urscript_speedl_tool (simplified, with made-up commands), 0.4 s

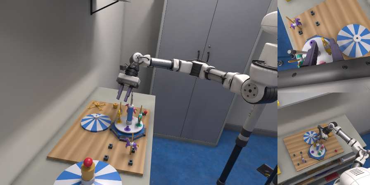R -36 409 789, -23 77 -59, -93 -1 36, 30. Base. Camera 611, 5 42 91, 99 -12 0

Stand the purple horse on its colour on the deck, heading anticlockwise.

speedl(in_tool([0.156, -0.042, 0.027, 0.13, -0.18, -0.17]), a=5)
rq_move(185)
set_base([0.000, 0.000, 0.000])
